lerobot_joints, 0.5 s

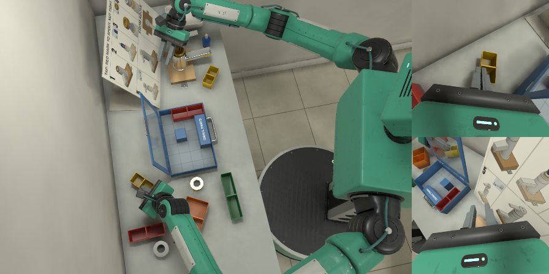R joints 54 36 -28 76 -95 87 -49, 734 -266 151, 22 67 -71, 95 -32 0, 21. L joints 93 43 -116 97 -130 29 59, 729 184 44, 63 -33 -70, -42 -91 5, 2. Torso joints 576. Base. Camera 483 397 1296, 5 -33 -94, -99 -15 0
{"right_j1.pos": 54.3, "right_j2.pos": 35.6, "right_j3.pos": -28.0, "right_j4.pos": 75.9, "right_j5.pos": -95.2, "right_j6.pos": 87.2, "right_j7.pos": -49.2, "right_grip.pos": 19, "left_j1.pos": 93.1, "left_j2.pos": 43.3, "left_j3.pos": -116.2, "left_j4.pos": 96.7, "left_j5.pos": -130.4, "left_j6.pos": 28.6, "left_j7.pos": 58.5, "left_grip.pos": 2, "t1.pos": 575.6, "forward.pos": 0.0, "left.pos": 0.0, "turn_left.pos": 0.0}

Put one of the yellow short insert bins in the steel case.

{"right_j1.pos": 54.3, "right_j2.pos": 35.7, "right_j3.pos": -28.0, "right_j4.pos": 75.9, "right_j5.pos": -95.2, "right_j6.pos": 87.3, "right_j7.pos": -49.2, "right_grip.pos": 19, "left_j1.pos": 102.9, "left_j2.pos": 50.6, "left_j3.pos": -122.8, "left_j4.pos": 106.8, "left_j5.pos": -119.7, "left_j6.pos": 24.6, "left_j7.pos": 45.2, "left_grip.pos": 0, "t1.pos": 575.2, "forward.pos": 0.0, "left.pos": 0.0, "turn_left.pos": 0.0}
